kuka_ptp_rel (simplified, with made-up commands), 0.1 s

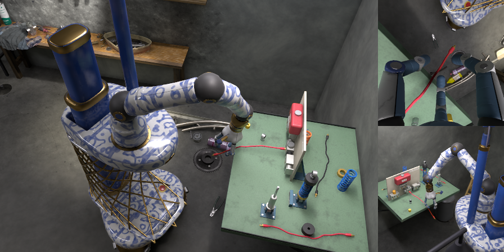R joints -21 58 31 103 -38 43 -65, 340 292 686, -16 -13 -98, -76 65 4, 45, tips 0 -30 147, 27 15 147, -27 15 147. Torso joints 474. Base. Camera 743 -520 1923, -38 51 -77, 80 60 0

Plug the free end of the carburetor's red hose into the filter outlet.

PTP_REL {A1 -0.11, A2 1.94, A3 0.26, A4 -0.66, A5 -1.04, A6 1.50, A7 -3.82}
GRIP(44.9)
